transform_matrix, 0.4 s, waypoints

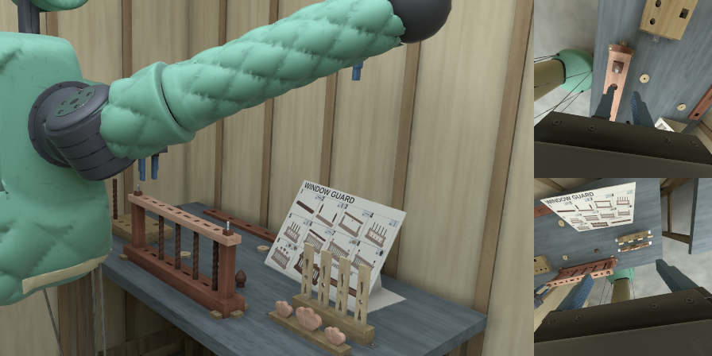R 706 -216 624, 0 0 -100, 0 -100 0, 110. L 521 359 276, 0 -1 -100, 100 0 0, 30. Base. Camera -319 -1099 666, 66 72 -22, 74 -67 5
right matrix: 1.000 -0.001 -0.001 0.706 -0.001 -1.000 -0.003 -0.216 -0.001 0.003 -1.000 0.624; gripper: 0.110
left matrix: -0.003 1.000 -0.002 0.521 1.000 0.003 -0.007 0.359 -0.007 -0.002 -1.000 0.276; gripper: 0.030
base: 0.000 0.000 0.000

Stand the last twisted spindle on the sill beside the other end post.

right matrix: 1.000 -0.001 -0.001 0.707 -0.001 -1.000 -0.002 -0.216 -0.001 0.002 -1.000 0.623
left matrix: -0.004 1.000 -0.002 0.547 1.000 0.004 -0.001 0.508 -0.001 -0.002 -1.000 0.261
base: 0.000 0.000 0.001
